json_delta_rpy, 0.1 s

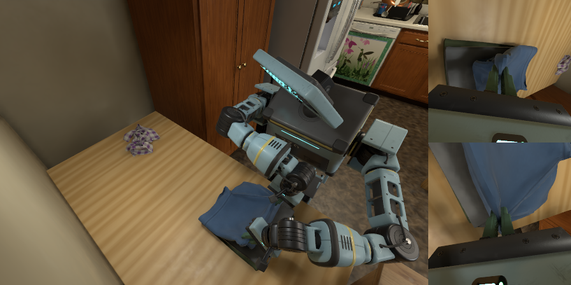R 415 56 901, 1 -25 -97, 4 -97 25, 8. L 605 63 907, 8 -55 -83, -1 -83 55, 7. Base. Camera 890 196 1644, -52 -51 -69, -69 73 -2

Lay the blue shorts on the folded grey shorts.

{"right": {"position": {"x": -0.7, "y": 9.7, "z": -9.8}, "rotation": {"roll": -0.3, "pitch": 0.1, "yaw": 0.0}}, "left": {"position": {"x": -0.2, "y": 9.6, "z": -9.7}, "rotation": {"roll": 0.3, "pitch": 0.0, "yaw": -0.1}, "grip": 0.05}}
